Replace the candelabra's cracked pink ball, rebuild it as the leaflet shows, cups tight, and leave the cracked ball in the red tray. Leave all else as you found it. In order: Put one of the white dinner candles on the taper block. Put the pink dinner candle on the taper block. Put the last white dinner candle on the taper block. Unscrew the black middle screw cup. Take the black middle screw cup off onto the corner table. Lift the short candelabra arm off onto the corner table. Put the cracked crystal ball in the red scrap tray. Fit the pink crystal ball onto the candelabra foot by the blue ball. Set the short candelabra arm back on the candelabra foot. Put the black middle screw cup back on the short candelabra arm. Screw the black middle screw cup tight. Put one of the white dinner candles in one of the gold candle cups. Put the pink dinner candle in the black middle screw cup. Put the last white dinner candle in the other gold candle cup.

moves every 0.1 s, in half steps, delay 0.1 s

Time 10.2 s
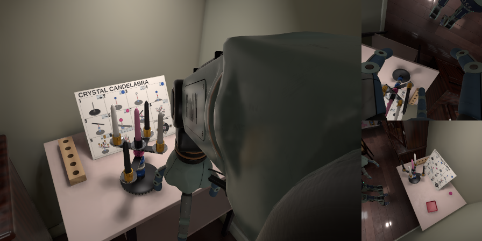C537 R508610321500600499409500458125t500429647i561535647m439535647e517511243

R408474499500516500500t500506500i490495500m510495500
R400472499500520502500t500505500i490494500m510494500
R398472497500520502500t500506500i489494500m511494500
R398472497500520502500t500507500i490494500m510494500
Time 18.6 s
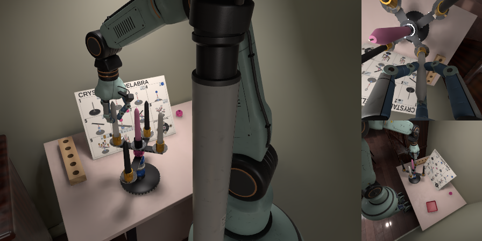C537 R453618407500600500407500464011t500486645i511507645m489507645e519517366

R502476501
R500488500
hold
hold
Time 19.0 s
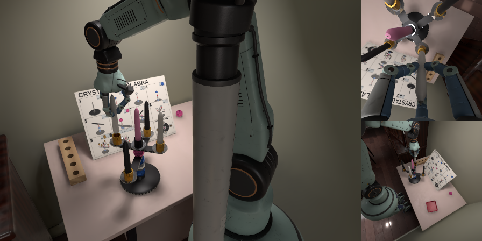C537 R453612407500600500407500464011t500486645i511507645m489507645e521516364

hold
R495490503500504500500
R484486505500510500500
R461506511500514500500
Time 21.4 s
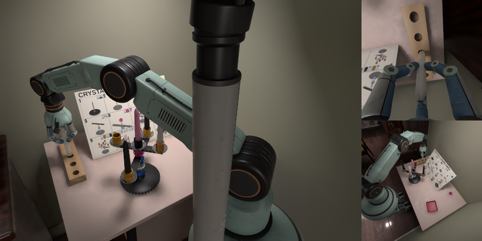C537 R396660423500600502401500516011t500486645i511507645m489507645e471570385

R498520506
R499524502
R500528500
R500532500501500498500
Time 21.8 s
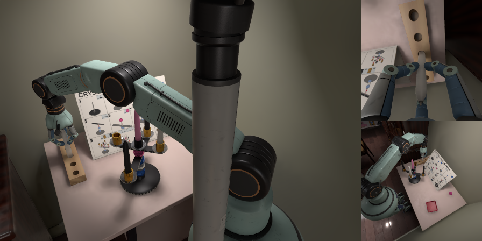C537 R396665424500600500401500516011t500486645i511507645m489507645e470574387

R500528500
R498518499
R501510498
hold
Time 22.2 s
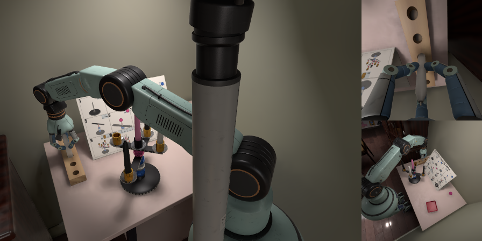C537 R396670424501600500401501516011t500486645i511507645m489507645e468578387

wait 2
Rt500513493i483490489m516490489
Rt500499500i499500500m501500500
Rt500498500i502501500m498501500
Rt500496500i503502500m497502500
hold
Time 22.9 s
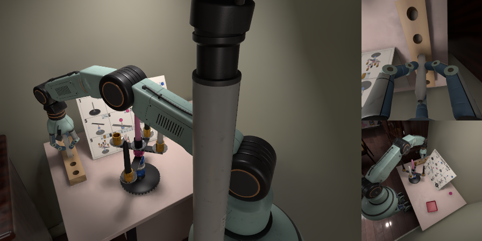C537 R396670424501600500401501516016t500483645i513508645m487508645e468578387

hold
Ri502501500m498501500
Rt500499501i503501501m497501501
Rt500498501i503501501m497502501
Rt500498501i503501501m497501501
hold
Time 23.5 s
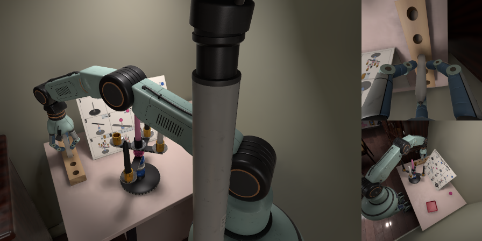C537 R396670424501600500401501516024t500480646i517510646m483510646e468578387

hold
R500484500t500495500i504503500m496503500
R500468500
R500456500
R500448500
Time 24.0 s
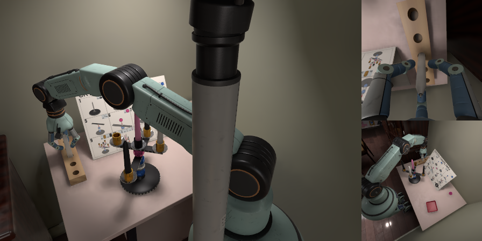C537 R396666424501600500401501516032t500475646i521512646m479512646e469576387

R500444500
R500446500
R502442501498502499500
R507436498500506500500
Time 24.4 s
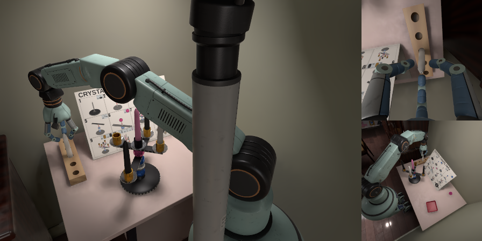C537 R396655424501600500401501516035t500474646i522513646m478513646e471570386

R521422494500512500500
R539412489500514500500
R559416485500516500500
R575426482500516500500
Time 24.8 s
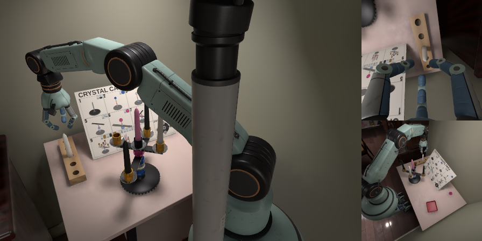C537 R401638422501600500403501523035t500474646i522513646m478513646e476558384

R585436477498516499500
R590442476498514499500
R591446477500514500500
R594446476501514498500
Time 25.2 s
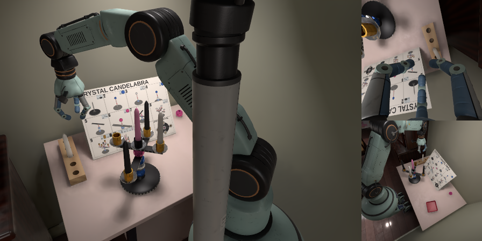C537 R418624418500600500406500534035t500474646i522513646m478513646e492537378

R594448476499514497500
R592448475498516499500
R594448476498516499500
R594448476499514497500
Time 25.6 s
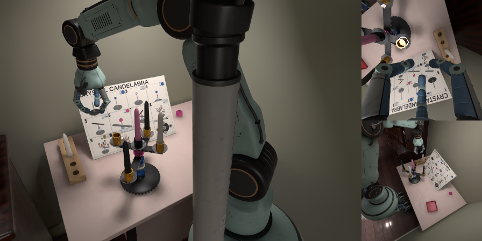C537 R438613413499600500411499545035t500474646i522513646m478513646e510522370

R594448476501514498500
R591450477501514498500
R591458477499516497500
R585472479498518499500
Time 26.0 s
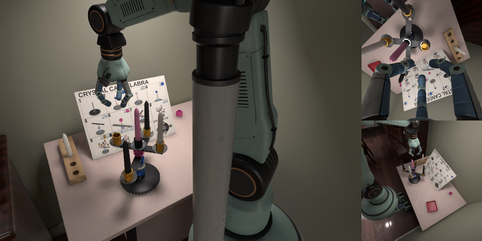C537 R459601407499600501416499554035t500474646i522513646m478513646e528513360

R559498485498514499500
R532516491499510497500
R513516498
hold
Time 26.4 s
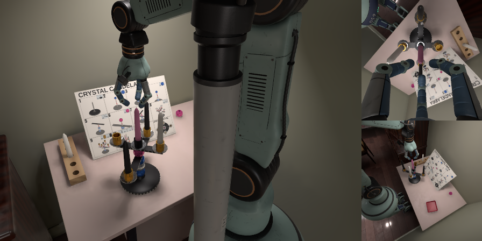C537 R473600404500600500422500563035t500474646i522513646m478513646e538511353

hold
hold
R498512499t500502500i497498499m503498499
R498528499t500511496i486491494m514491494
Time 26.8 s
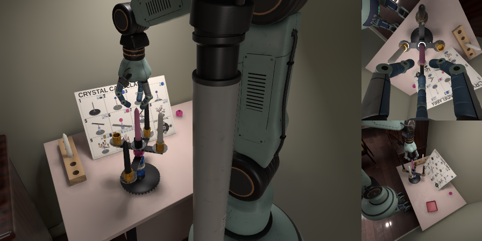C537 R473601404500600500423500563035t500474646i522513646m478513646e538511353

R500546500t500503499i495497498m505497498
R500560500t500512495i485491492m515491492
R500564500t500500501i499500501m500500501
R497560501t500507497i491495496m509495496
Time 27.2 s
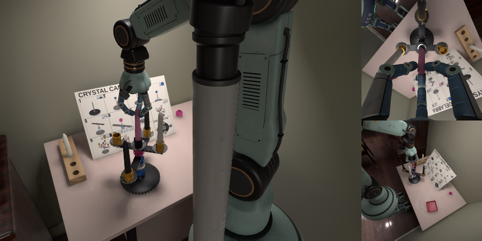C537 R473611404500600500423500563012t500483643i511506641m489506641e535511356

R500550500t500493504i511506506m489506506
R500536500t500492504i512506506m488507506
R500520500t500492504i514507506m486507506
Rt500498501i504502501m496502501
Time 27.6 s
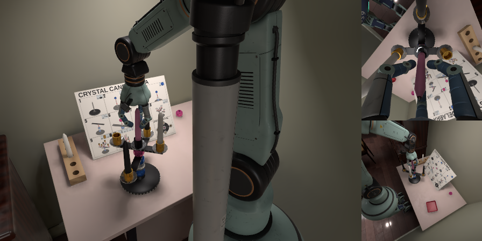C537 R473621404500600500423501563030t500476647i520512647m480512647e531512359

Rt500501499i499499499m501499499
Rt500502499
Rt500507499i492496499m507496499
Rt500505499i495498499m504497499
Rt500509497i488494495m511494495
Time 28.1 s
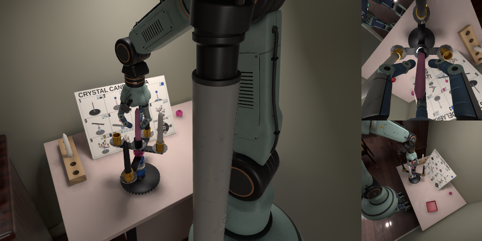C537 R473621404500600500423500563029t500478647i520511647m480512647e531512359

Rt500504500i496497500m504498500
Rt500498501i498498501
Rt500503499i496497498m503498499
R500500500t500515492i482490488m517490489
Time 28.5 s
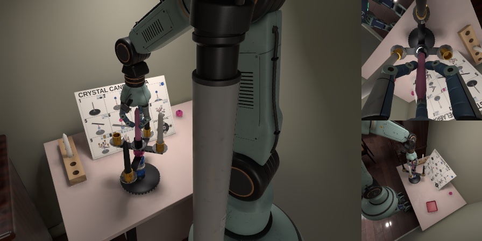C537 R473621404500600500423500563017t500482647i513508647m486508646e531512359

Rt500520489i477487483m522487484
Rt500518490
Rt500517491i480488485
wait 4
R500496500
hold
hold
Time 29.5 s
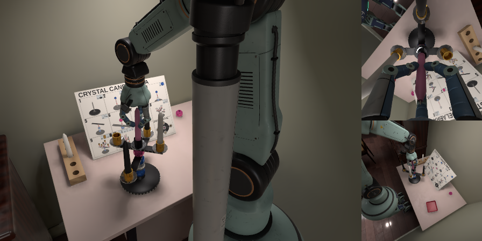C537 R473621404500600500423500563012t500485645i511507645m489507644e531512359

R500488500
R500478500
R500468500
R500464500t500518489i478487484m521488484
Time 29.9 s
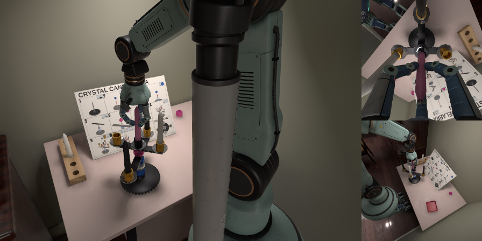C537 R473619404500600500423500563012t500485645i511507645m488507644e532512358

R500462500t500521487i476485481m524486481
R501472498t500523486i473483478m527484479
R500488500t500524485i472483476m528484477
hold
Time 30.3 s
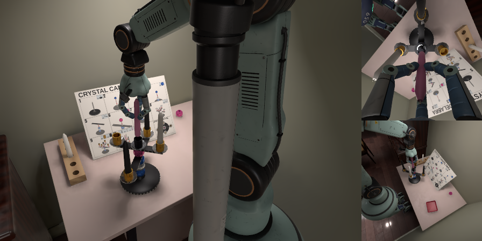C537 R473612404500600500423500563011t500486645i511507644m489507644e535511356

R500500500
R500504500t500522486i474484479m525485480
Rt500516491i481487486m519488487
R498500499
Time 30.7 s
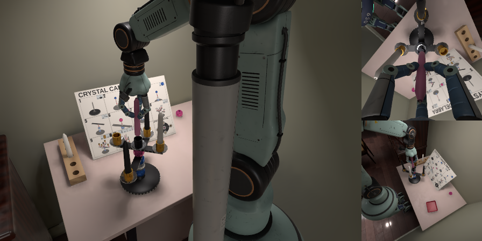C537 R473612404500600500423500563011t500486645i511507644m489507644e535511356

R492486498
R479478493502502501500i480488486m519489487
R451490484500504500500
R423508477500506500500
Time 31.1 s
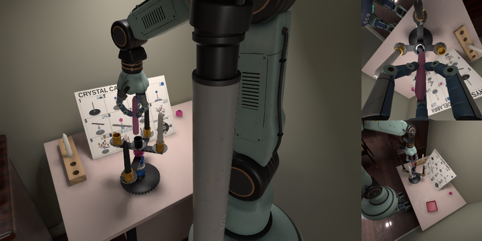C537 R471609403500600500423500564011t500485645i511507644m489507644e534511356

R409524477500506500500t500518490i479487485m521488486
R403534475499504502500
R403542481499504502500t500521488i476485481m524486482
R402544492499506502500t500523486i473483478m527484479
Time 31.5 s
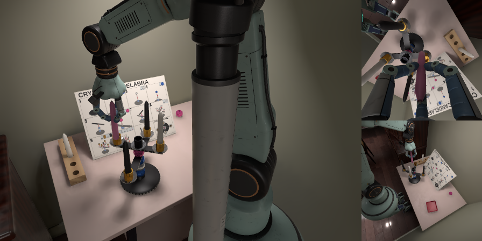C537 R452614398501600500426500567011t500485645i511507644m489507644e522515362

R404546505499506502500t500524484i472483476m528484477
R403546515499504502500
R405546526501504503500
R412544537501506503500
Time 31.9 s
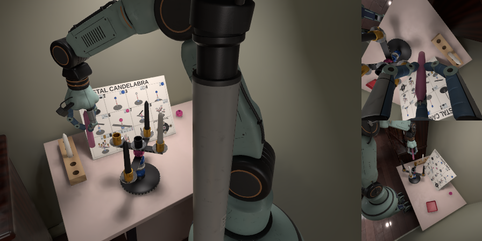C537 R431623398501600500428501570011t500486644i511507644m489507644e503525368

R416550544
R422558546500504500500
R432574541502506501500
R447584533501506503500
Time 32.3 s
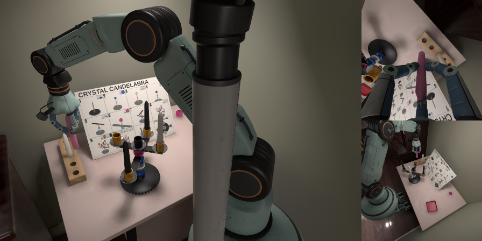C537 R412634407501600500431501572011t500486644i511507644m489507644e486540375

R465590524501506503500
R477590518
R489570509501502503500
R497546503
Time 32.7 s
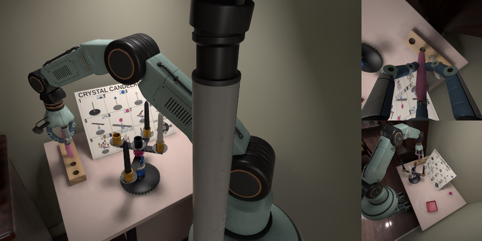C537 R404653412501600501434500575011t500486644i511507644m489507644e476555380

R499522502
Rt500518490i478485483m522486484
R502500501500502500500t500516492i481487487m519488487
Ri481487486
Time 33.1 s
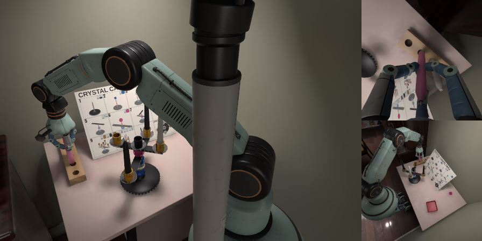C537 R403660412500600501434499575011t500486644i511507644m489507644e474559381

R500500500500500500500t500517491
hold
R500504500
R502510501499500497500
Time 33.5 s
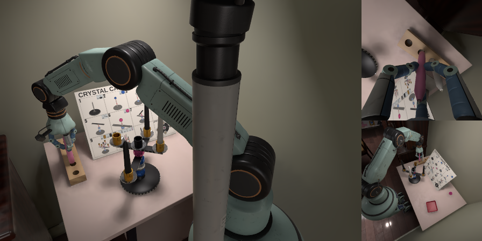C537 R403660412500600501435499576011t500485645i511507644m489507644e474559381

R502518501
R500524500
R498528499
R500530500
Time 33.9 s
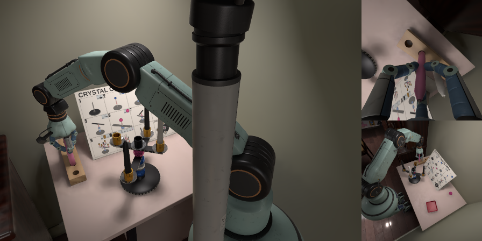C537 R403663412501600500435501576011t500485645i511507644m489507644e473561381

R499526502
R499520502
R500512500
hold
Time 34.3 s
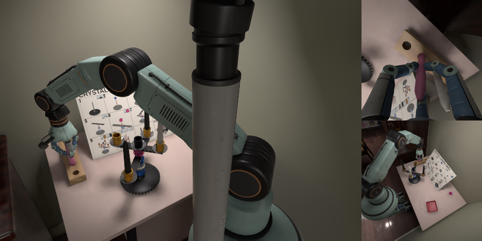C537 R403669413501600500435501576011t500485645i511507644m489507644e472564382

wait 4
R500502500
hold
hold
Rt500509495i490493494m510494494
Rt500501500i499500500m501500500
Rt500498500i502501500m498501500
Rt500497500i503501500m498501500
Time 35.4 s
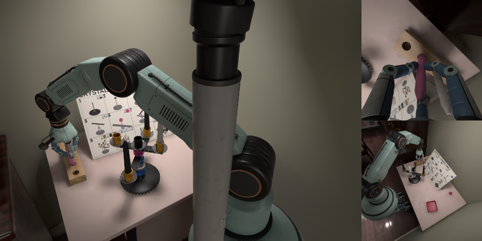C537 R403669413501600500435501576014t500484645i512508645m488508645e472564382

hold
hold
Ri502501500m498501500
Rt500498501i503502501m497502501
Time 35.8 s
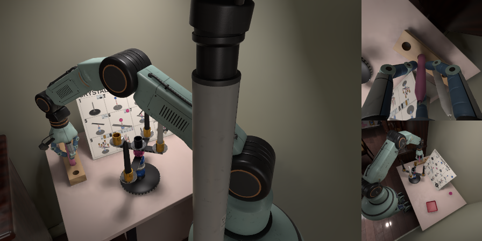C537 R403670412501600500435501576018t500481645i515508645m486508645e472564382

Ri503502501m496502501
Rt500497501i503502501m497501501
Ri502501501m498501501
R500492500t500495500i505503501m495503501
R500476500
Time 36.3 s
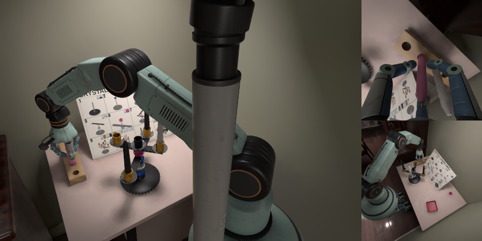C537 R403670412501600500435501576026t500479646i518510646m482510646e472564382

R500462500
R501454498
R500448500
R500448500
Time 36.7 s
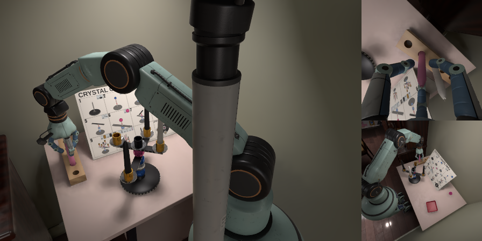C537 R403662412501600500435500576035t500475646i522513647m478513646e473560381

R502446501
R504444499
R520438496498502499500
R546434494498504499500
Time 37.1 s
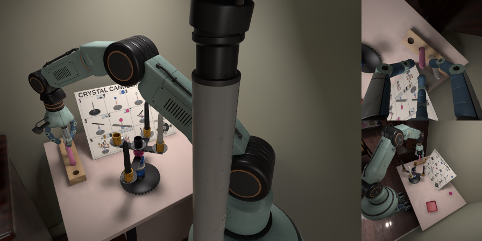C537 R404651413501600500435500576035t500475646i522513647m478513646e476555380

R568432490500506500500
R580436488
R586442488500504500500
R590446489500504500500
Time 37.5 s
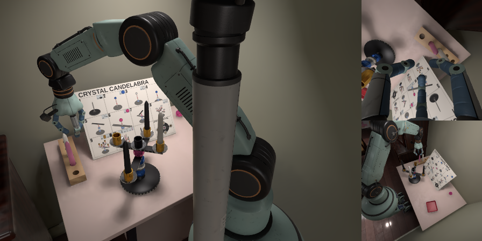C537 R417636411501600500437500578035t500475646i522513647m478513646e488539377

R590448487499504497500
R590448487499506497500
R592448488
R592448488501504498500
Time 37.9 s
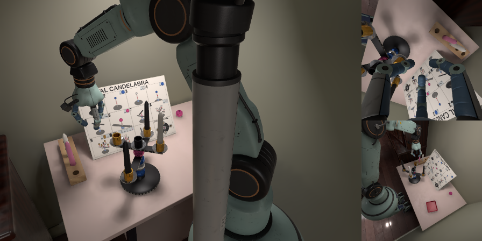C537 R436625408500600500440500580035t500475646i522513647m478513646e505524371

R590450489501504498500
R592448490498506499500
R592448488
R592448488501504498500
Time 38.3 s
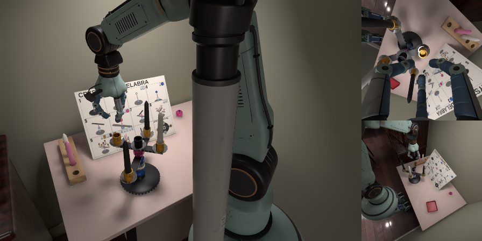C537 R456613405500600500443500582035t500475646i522513647m478513646e523515363

R590448487501504498500
R590450487499506497500
R590456489
R592466490501504498500
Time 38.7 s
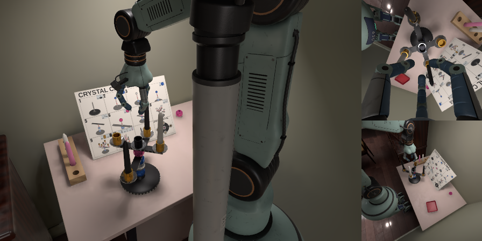C537 R476602402499600500445500584035t500475646i522513647m478513646e540510352

R575486490501506498500
R546508494
R519516500
R506510502
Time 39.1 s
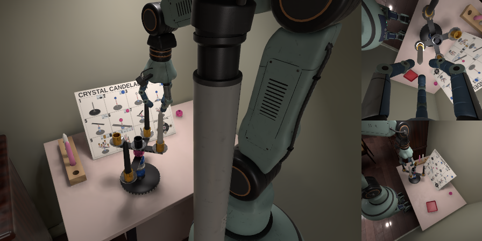C537 R492599400499600500448499585035t500475646i522513647m478513646e550510342

hold
hold
hold
R500514500t500502500i496498499m504498499
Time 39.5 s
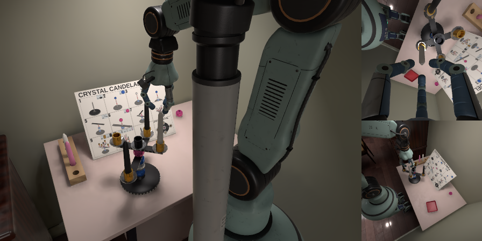C537 R493600400500600500448500585035t500475646i522513647m478513646e550510341

R500528500t500512496i484491493m515491493
R500546500500502500500t500505498i493496497m506496497
R499560502t500513495i484490492m516490492
R499564502t500495503i508504504m493504504
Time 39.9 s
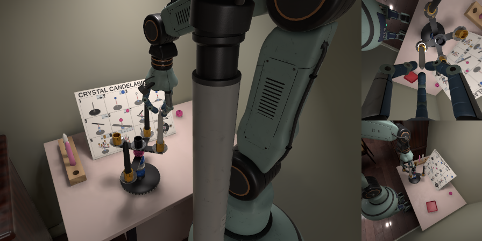C537 R493606400500600500449500586015t500482644i512507643m487507642e548510343

R500560500t500493503i510506505m491505505
R500550500t500493503i512507505m489506505
R500532500t500497501i505503502m495503502
R501516498i500501500m499501500
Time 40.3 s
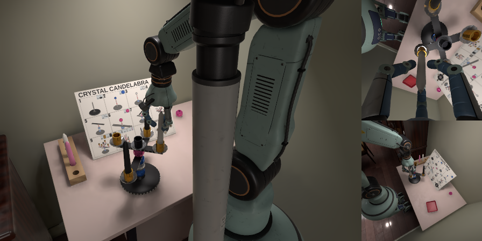C537 R492619401500600500449500586029t500477646i520511647m481511646e544510348

Ri498499500
R500500500t500501500m501499500
Ri499499500
Rt500506500i495497500m505497500
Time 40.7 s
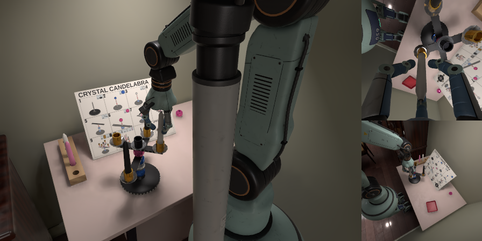C537 R493621400500600500449500586030t500477647i520512647m480512647e543510349

Rt500510500m509495500
Rt500505500i495497500m505497500
Rt500505500i494497500m505497500
Rt500504498i495497497m504498497
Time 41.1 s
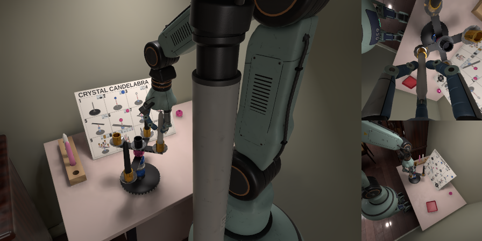C537 R493621400500600500449500586017t500484647i515509647m486508647e543510349

Rt500512494i486492491m515492491
Rt500518490i479488485m522487485
Rt500518490i479487485
Rt500519489i476486483m524486483
Rt500520488i475485482m525485482
Rt500521487i475485481m525485481
R500498500t500522487i474485480m526485480
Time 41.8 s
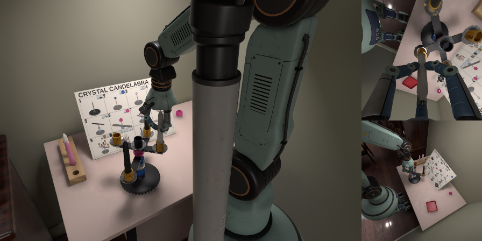C537 R493621400500600500449500586011t500487646i512507646m488507646e543510349

R500490500i473484479m527484479
R500480500t500522486
R500472500t500523486i472483478m528484478
R500468500t500524485i470483476m529483476
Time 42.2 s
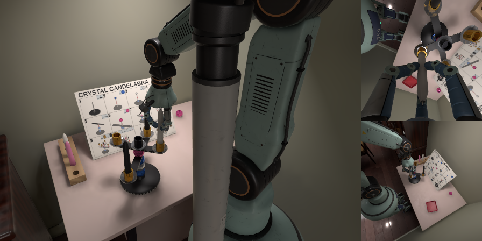C537 R493618400500600500449500586011t500487646i512507646m489507645e544510348

R500468500t500526483i469482474m531482474
R500474500m531481473
R500486500
R500498500
